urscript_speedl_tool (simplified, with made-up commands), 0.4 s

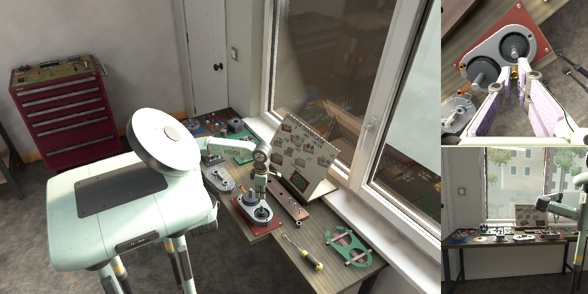R 140 1035 1004, 1 100 0, -22 0 -98, 9. Base. Camera 1209, -3 60 80, 100 4 0

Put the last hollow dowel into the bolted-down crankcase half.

speedl(in_tool([-0.227, -0.123, 0.022, 0.01, -0.01, 0.51]), a=5)
rq_move(254)
set_base([0.000, 0.000, 0.000])
